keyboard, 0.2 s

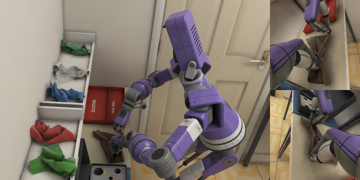R 39 1262 1308, -5 100 3, -51 0 -86, 0, tips 13 39 125, 19 49 125, 4 45 125, -12 47 122. L 25 1262 1162, -14 99 -1, 59 8 -80, 0, tips 14 -41 126, 23 -53 126, 4 -49 127, -13 -47 122. Base. Camera 1305, 6 59 80, 100 -9 0

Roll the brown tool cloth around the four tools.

R> d5 f8 w1 k1 l1 L> d4 f7 w1 l1
